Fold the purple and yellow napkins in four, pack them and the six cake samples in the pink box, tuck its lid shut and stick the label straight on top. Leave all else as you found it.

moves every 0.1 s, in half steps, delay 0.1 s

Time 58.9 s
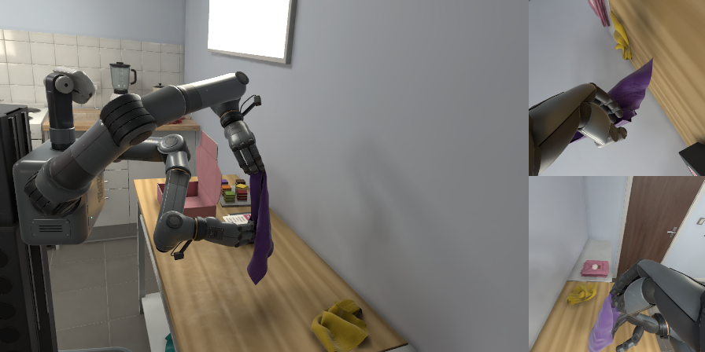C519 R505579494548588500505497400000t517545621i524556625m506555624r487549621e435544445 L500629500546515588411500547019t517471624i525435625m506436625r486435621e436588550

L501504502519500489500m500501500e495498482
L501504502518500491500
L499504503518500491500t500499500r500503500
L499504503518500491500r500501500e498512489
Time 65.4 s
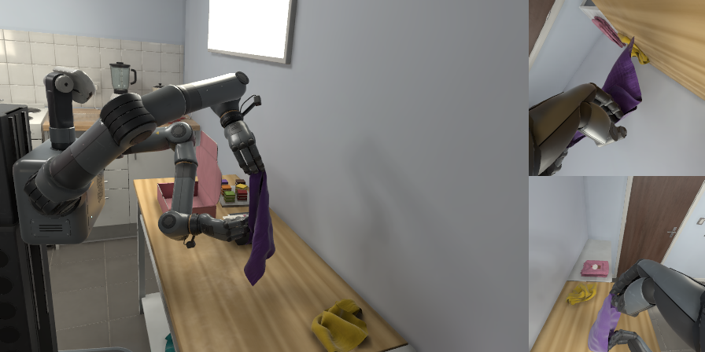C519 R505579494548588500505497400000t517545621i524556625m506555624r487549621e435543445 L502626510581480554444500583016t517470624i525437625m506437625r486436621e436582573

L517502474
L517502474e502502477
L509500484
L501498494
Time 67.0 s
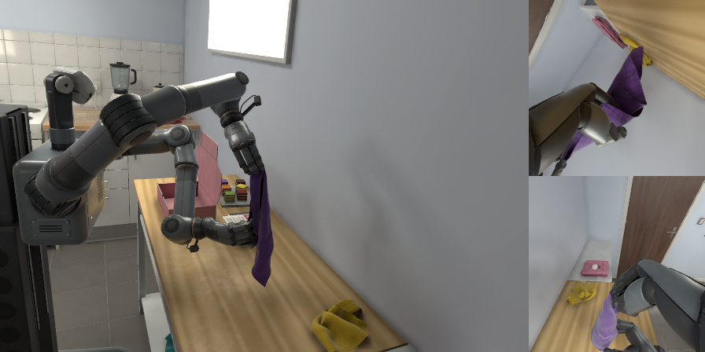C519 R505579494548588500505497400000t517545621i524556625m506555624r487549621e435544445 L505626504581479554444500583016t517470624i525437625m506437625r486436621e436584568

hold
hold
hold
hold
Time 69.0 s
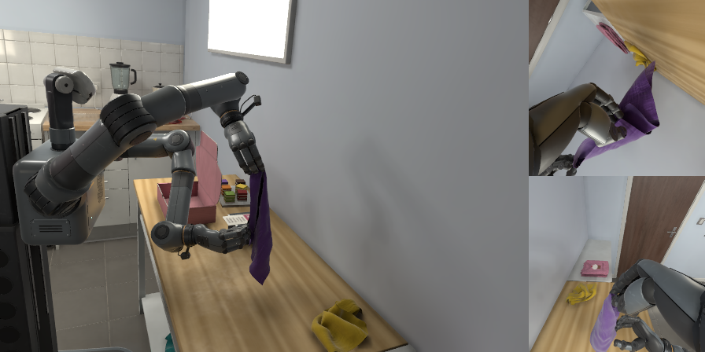C519 R505579493548588500505497400000t517545621i524556625m506555624r487549621e435544445 L500628496581479554444500583016t517470624i525437625m506437625r486436621e437587562

hold
hold
hold
hold
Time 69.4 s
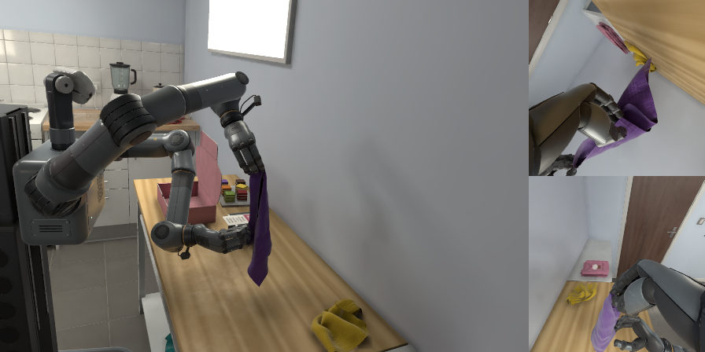C519 R505579494548588500505497400000t517545621i524556625m506555624r487549621e435544445 L500628496581479554444500583016t517470624i525437625m506437625r486436621e437587562

hold
hold
hold
hold
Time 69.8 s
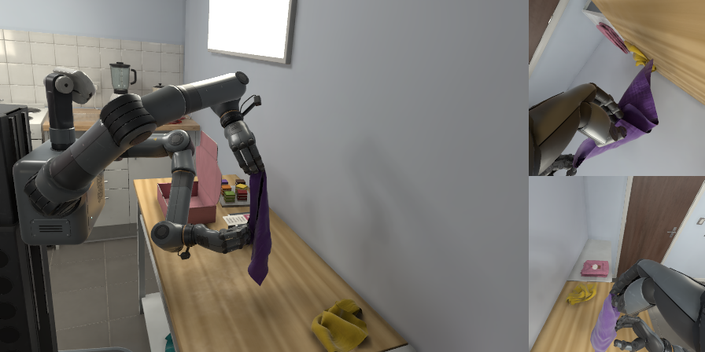C519 R505579494548588500505497400000t517545621i524556625m506555624r487549621e435544445 L500628496581479554444500583016t517470624i525437625m506437625r486436621e437587562

hold
hold
hold
hold
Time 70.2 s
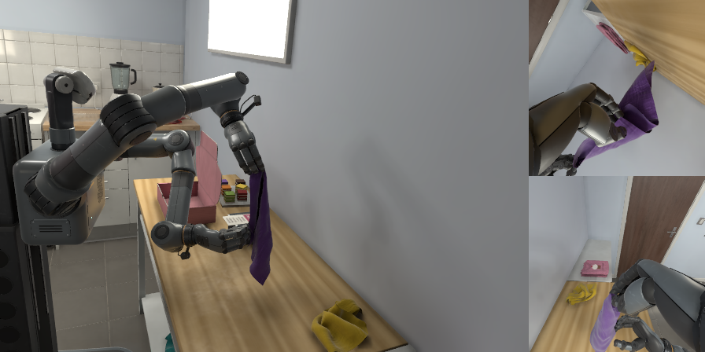C519 R505579494548588500505497400000t517545621i524556625m506555624r487549621e435544445 L500628496581479554444500583016t517470624i525437625m506437625r486436621e437587562

hold
hold
hold
hold
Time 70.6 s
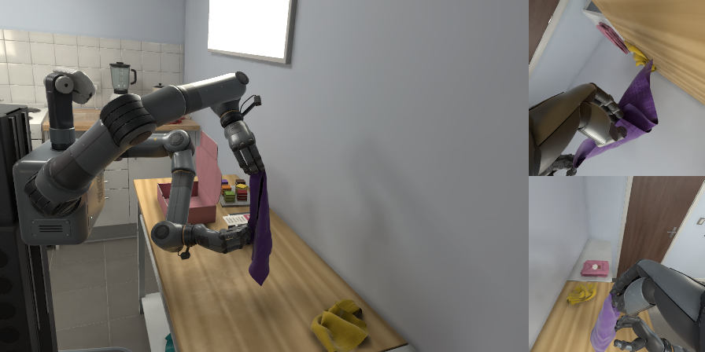C519 R505579494548588500505497400000t517545621i524556625m506555624r487549621e435544445 L500628496581479554444500583016t517470624i525437625m506437625r486436621e437587562

hold
hold
hold
L504498507
L507496514
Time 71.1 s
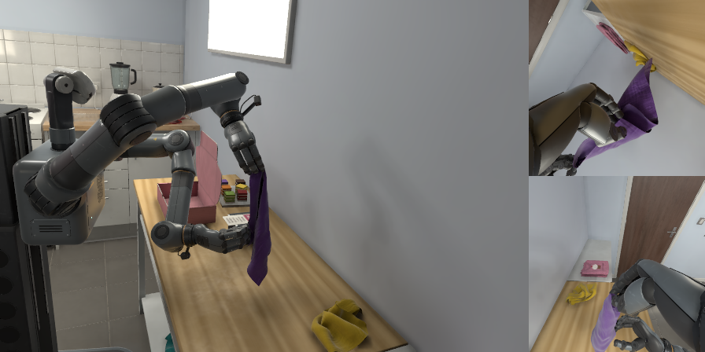C519 R505579494548588500505497400000t517545621i524556625m506555624r487549621e435544445 L500628496581479554444500583016t517470624i525437625m506437625r486436621e437587562

L509494518
L508496516
hold
L501498502
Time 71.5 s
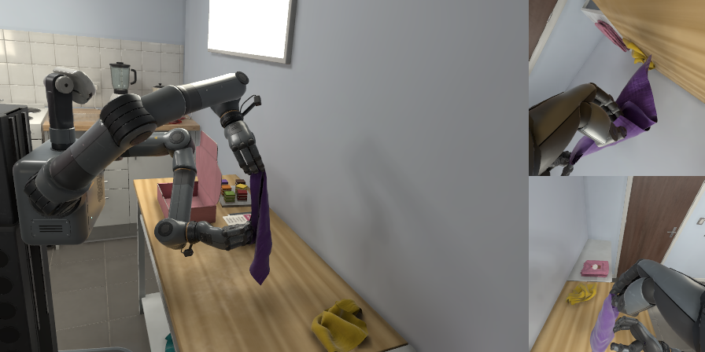C519 R505579494548588500505497400000t517545621i524556625m506555624r487549621e435544445 L502627500581479554444500583016t517470624i525437625m506437625r486436621e437586565

hold
hold
hold
hold
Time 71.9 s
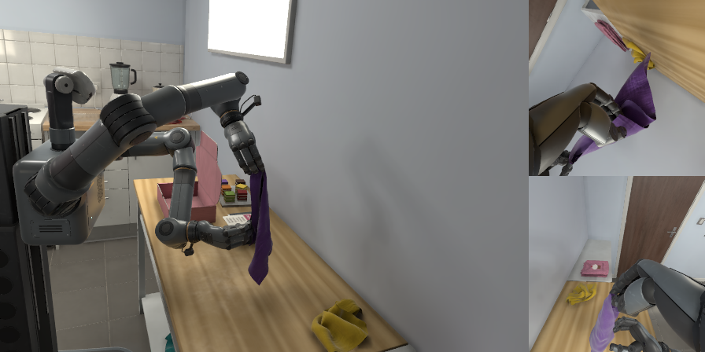C519 R505579493548588500505497400000t517545621i524556625m506555624r487549621e435544445 L502627500581479554444500583016t517470624i525437625m506437625r486436621e437586565

hold
hold
hold
hold
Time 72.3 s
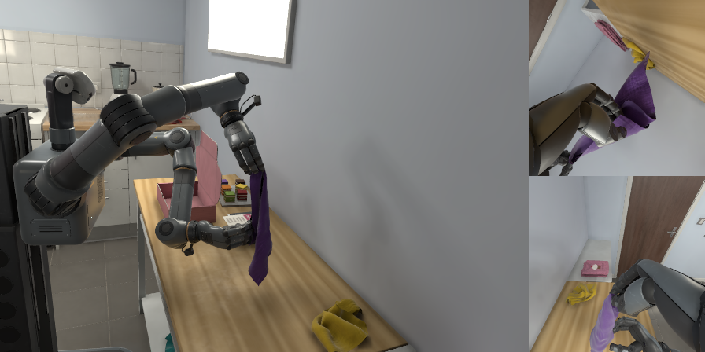C519 R505579494548588500505497400000t517545621i524556625m506555624r487549621e435544445 L502627500581479554444500583016t517470624i525437625m506437625r486436621e437586565

hold
hold
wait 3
Lt500496500i500503500m500504500r500503500
Lt500495500i500505500m500505500r500505500
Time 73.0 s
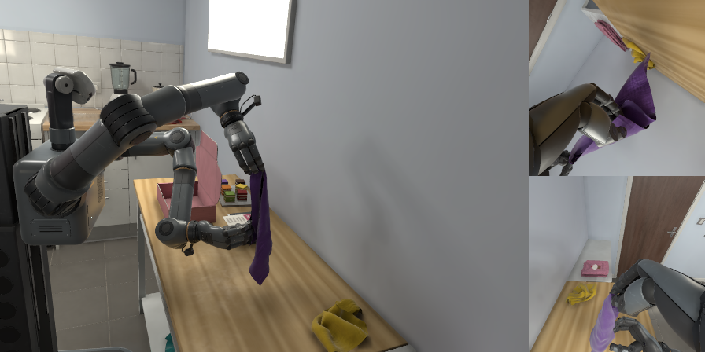C519 R505579494548588500505497400000t517545621i524556625m506555624r487549621e435544445 L502627500581479554444500583016t517470624i525437625m506437625r486436621e437586565

Lt500495500m500505500
Lt500495500i500505500m500506500r500505500
Lt500495500i500505500m500505500r500505500
Lt500495500i500505500m500506500r500505500
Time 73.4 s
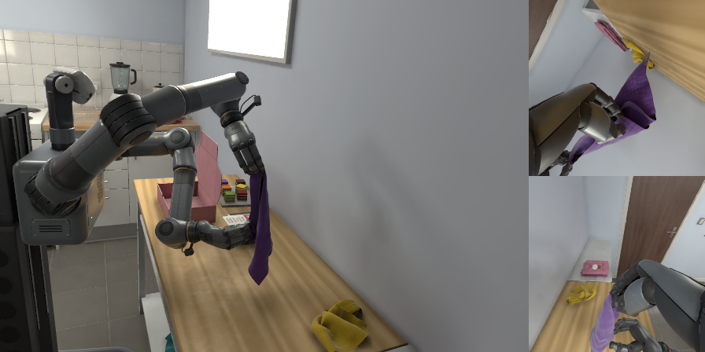C519 R505579494548588500505497400000t517545621i524556625m506555624r487549621e435544445 L502627500581479554444500583006t517464624i524442625m506443625r486441621e437586565

Lt500495500i499506500m500506500r500505500
Lt500495500i499506500m500506500r500505500
Lt500494500i499507499r500505500
Lt500493499i500504499m500503499r500505500
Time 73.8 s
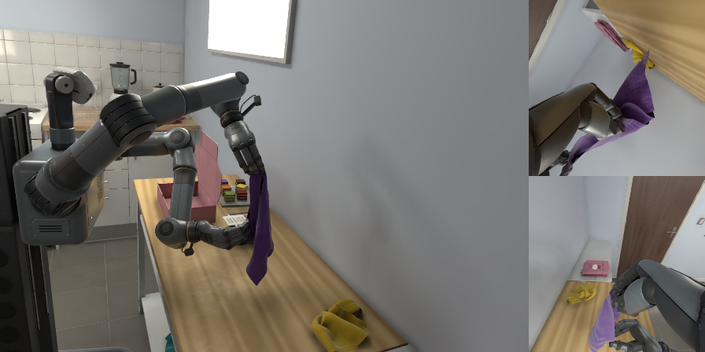C519 R505579494548588500505497400000t517545621i524556625m506555624r487549621e435544445 L502627500581479554444500583000t517462625i524447626m506449626r487447621e437586565

Lt502481493i499511496m500507496
Lt504469486i498519492m500511494
Lt505463481i498523489m500513493
hold
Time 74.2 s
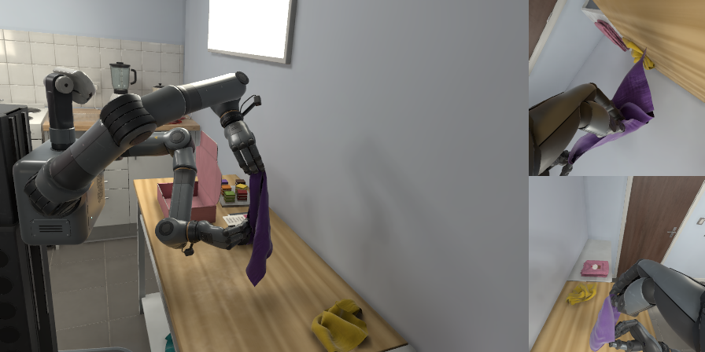C519 R505579494548588500505497400000t517545621i524556625m506555624r487549621e435544445 L502627500581479554444500583000t516460625i524448625m506450626r487452621e437586565

hold
hold
hold
hold
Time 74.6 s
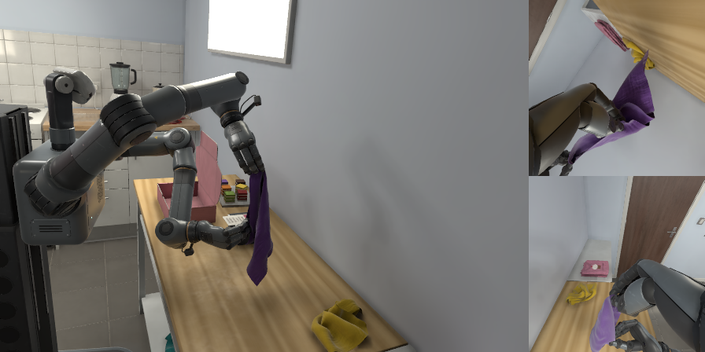C519 R505579494548588500505497400000t517545621i524556625m506555624r487549621e435544445 L502627500581479554444500583000t515458624i524449625m506451625r487452621e437586565

hold
hold
hold
hold
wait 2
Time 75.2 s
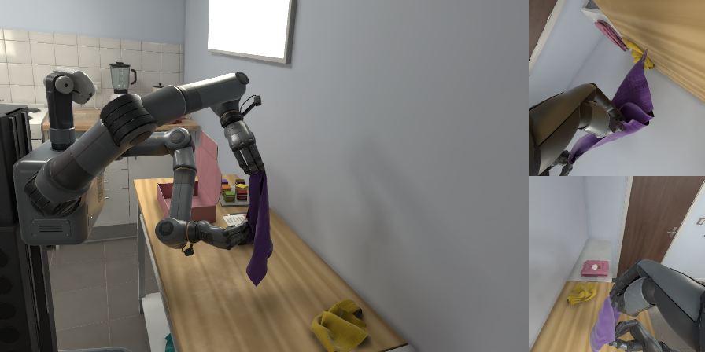C519 R505579494548588500505497400000t517545621i524556625m506555624r487549621e435544445 L502627500581479554444500583000t515458624i524449625m506451625r487452621e437586565

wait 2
R499502496496490501500e489490491 L497498507507504507500e497478509
R499502491493478500500e479484480 L494496513514508514500
R498502489491476501500e479488473 L493492514518510517500
R498502487491476501500 L493492514519510518500
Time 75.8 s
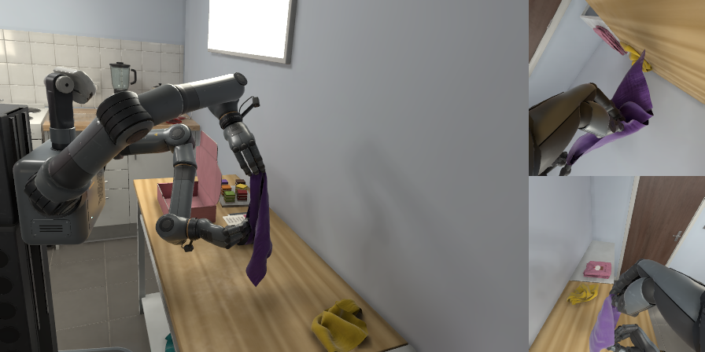C519 R506580493548588501513494401000t517545621i524556625m506555624r487549621e433542443 L502627501584481551447493584000t515458624i524449625m506451625r487452621e436582568

R501504487491476501500 L494492516518510517500
R501506487491476501500 L496492515518508517500
R499506488490476499500 L496492515518508517500
R498504487490476499500 L494490516518510517500
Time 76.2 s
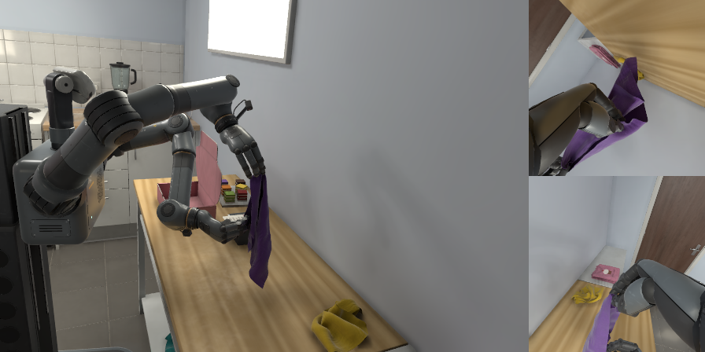C519 R505581490546589504531488406000t516545621i524556625m506555624r487549621e430542436 L501626504589486543455474586000t515458624i524449625m506451625r487452621e433573574

R498506487491476501500 L492490517517510518500
R501508487491476501500 L494488516517508518500
R501508487491476501500 L496488515519508518500e475456517
R500508486491476501500 L497488517519508518500t507466483e472456516
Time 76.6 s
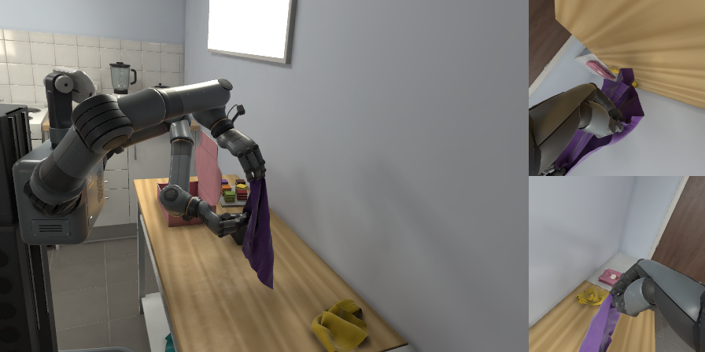C519 R505582487545589506548481414000t516545621i524556625m506555624r487549621e427543429 L500624507593493535466458584000t515458624i524450625m506451625r487452621e429565581

R500510486491476501500 L495486518518508517500e472458516
R500510486491476501500 L495486518518510517500
R500510486491476501500 L494486516518510517500
R501512487490476499500 L497486517518508517500
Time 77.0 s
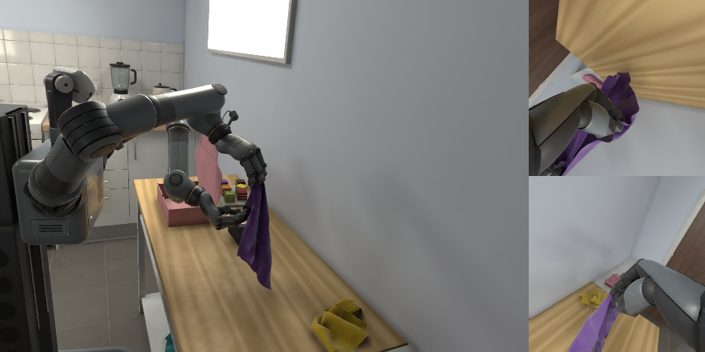C519 R505585484543590508563477426000t516545621i524556625m506555624r487549621e424546422 L499621511596501528478442578000t514458624i524450625m506451626r487452621e423556584

R501512487490476499500 L497486517519508518500
R500512486491476501500 L497484517519508518500
R498512487491476501500 L496482515518508517500
R499514488491476501500 L496484515518508517500
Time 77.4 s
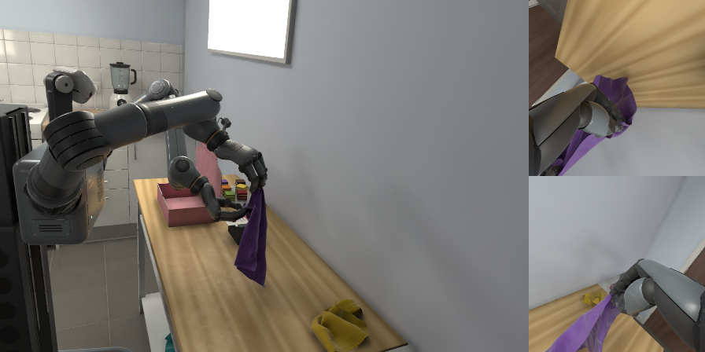C519 R505587482541591509576472441000t516545621i524556625m506556624r487549621e421550415 L498618514597511522492429570000t514458624i524451625m506451626r487452621e416547585

R501514490491476501500 L496484515518508519500
R501514490491476501500 L497482514518508519500
R499516491491476501500 L498480511518508517500e457456457
R499516491491476501500 L498480511518506517500e467468464
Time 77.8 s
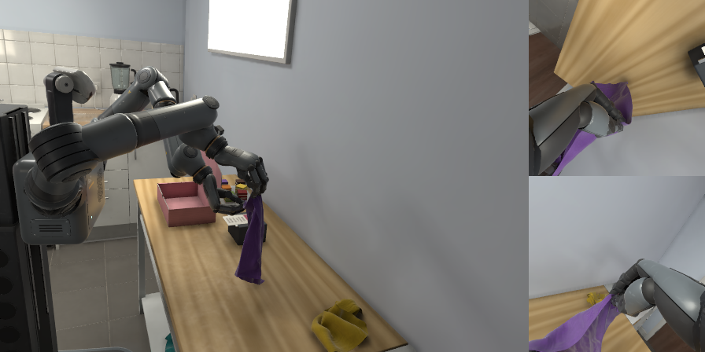C519 R505591479538592510585469458000t516545621i524555625m506556624r487549621e418554409 L497615517596521518506421560000t514458624i524451624m506450626r487452621e407537579

R499514491491476501500 L498480511518506517500e477480477
R500514493491476501500 L499480510518508517500e490492492
R498516494491476501500 L499482510519508518500e502502503
R499516496491476501500 L498484508519508518500e510508508
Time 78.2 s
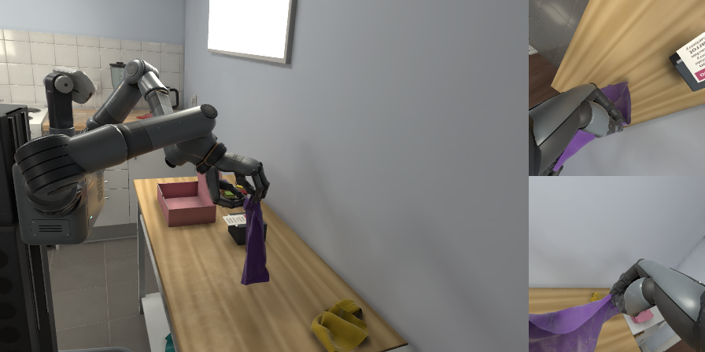C519 R505594478535593511592468476000t516546621i524555625m506556624r487549621e415558404 L496610519594530515520415548000t514458624i524451624m506450626r487452621e402532575

R499514496491476501500 L497484507519508518500e513510508
R499514496491476501500 L497482507518508517500e516512506
R499514496491476501500 L499482506518508517500e516512502
R498512497491476501500 L499484506518508517500e517512496
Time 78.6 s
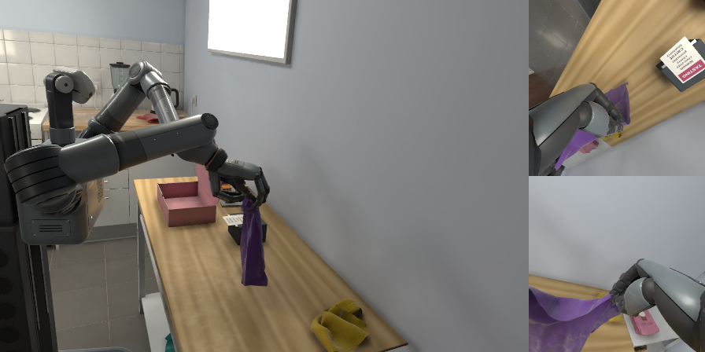C519 R505597477532594510595468496000t515546621i524555625m506556624r487549621e412562400 L496607520590541514535413534000t514458624i524451624m506450626r487452621e404534577

R498512497490476499500 L499484503519508518500e518510491
R499512498491476501500 L499484503519508518500e517510486
R499512498491476501500 L499484503518508517500e516510484
R499510498493478500500 L499486503516508516500e515510483
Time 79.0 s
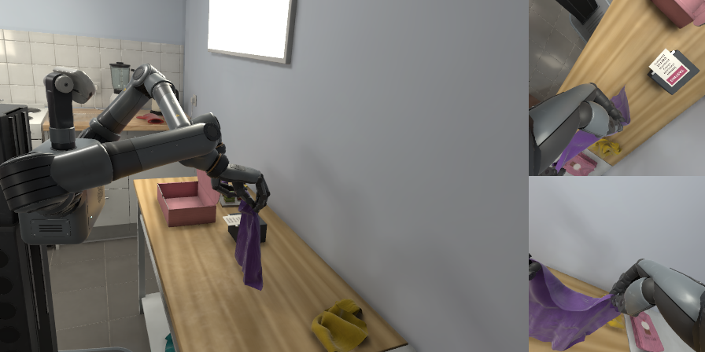C519 R504600476530595509594469516000t515546621i524555625m506556624r487549621e410564398 L495604521585551515548415519000t514458624i524451624m506450626r487452621e408536575

R497506499496486501500 L499492503509506511500
hold
hold
hold
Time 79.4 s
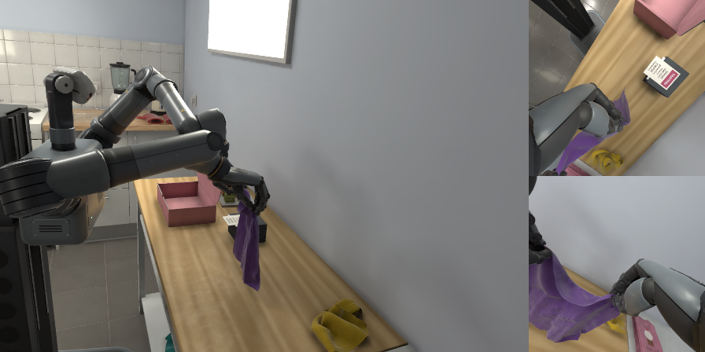C519 R504602476528595509592470527000t515546621i524555625m506556624r487549621e410566397 L495602522581557515556418511000t514458624i524451624m506450626r487452621e410538573

hold
hold
hold
hold
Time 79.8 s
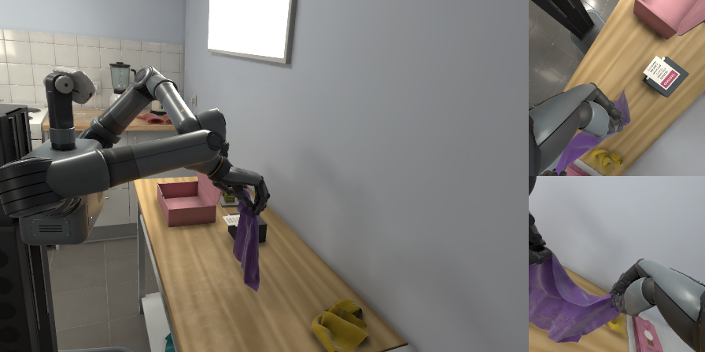C519 R504602476528595509592470527000t515546621i524555625m506556624r487549621e410566397 L495602522581557515555417511000t514458624i524451624m506450626r487452621e410538573

hold
hold
hold
hold
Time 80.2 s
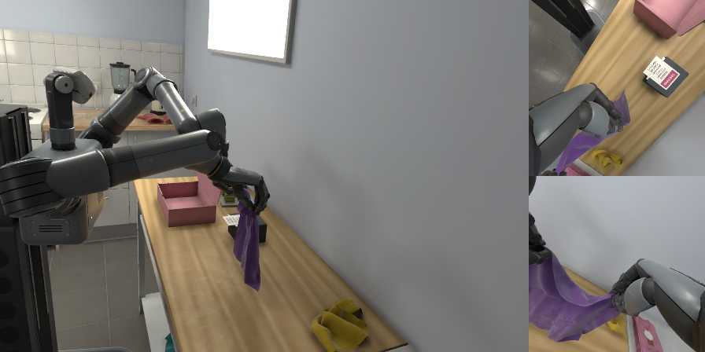C519 R504602476528595509592470527000t515546621i524555625m506556624r487549621e410566397 L495602522581556515555417511000t514458624i524451624m506450626r487452621e410537573

hold
hold
hold
R501506497 L499502503
R501510494 L499504506
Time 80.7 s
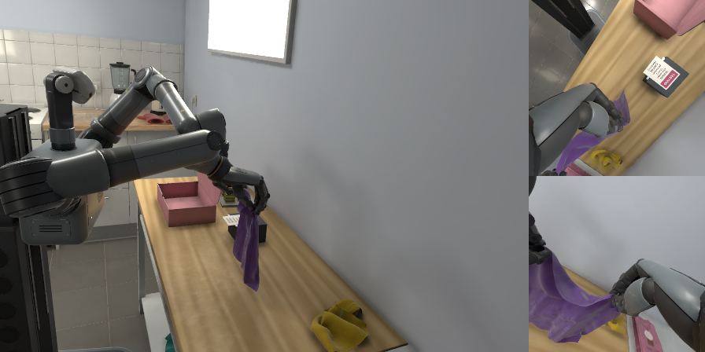C519 R504602476528595509592470527000t515546621i524555625m506556624r487549621e410566397 L495602522581556515555417511000t514458624i524451624m506450626r487452621e410537573

R503512493 L498506508
R501512494 L498506508
R500512493 L498506508
R500510493 L497506507
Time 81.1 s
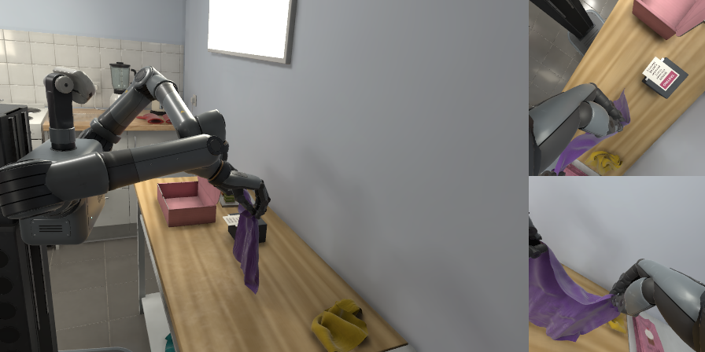C519 R504604475528595509592470527000t515546621i524555625m506556624r487549621e409567397 L495603523581556515555417511000t514458624i524451624m506450626r487452621e409538574

R499506496 L498502504
L499500503
hold
hold
